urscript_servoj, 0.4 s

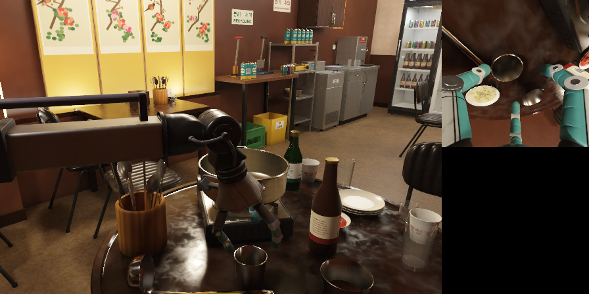R joints -66 188 205 0 -72 0, 425 829 121, 13 29 -95, 39 86 31, 92, tips 0 -54 146, 46 27 147, -47 27 147. Torso joints 620. Camera 821 360 513, -69 66 -31, 69 73 0
servoj([-1.1447, 0.188, 0.205, 0.0046, -1.2502, -0.0005])
rq_move(90)
set_thumb([0.000, -0.054, 0.146])
set_index([0.046, 0.027, 0.147])
set_middle([-0.047, 0.027, 0.147])
set_torso([0.620])

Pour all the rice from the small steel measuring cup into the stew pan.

servoj([-1.1449, 0.189, 0.206, 0.0042, -1.2664, -0.0002])
rq_move(88)
set_thumb([0.000, -0.055, 0.147])
set_middle([-0.046, 0.027, 0.147])
set_torso([0.645])
